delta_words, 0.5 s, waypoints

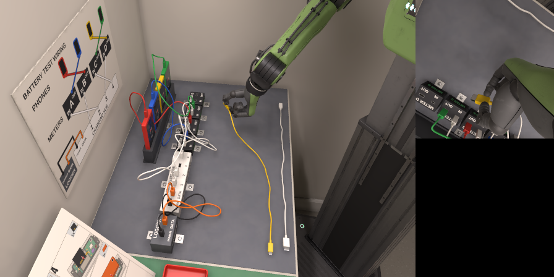R 57 732 831, -86 48 19, 49 87 0, 4, tips 17 33 106, 19 59 109, 6 45 62, -10 43 55. Base. Camera 824, 0 73 69, 100 0 0

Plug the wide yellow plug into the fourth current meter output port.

R left 45 down 18 away 14 tipnear 25 cw 12 tipleft 11 close 4t502515491i503485490m500499501r500499500 B500500500
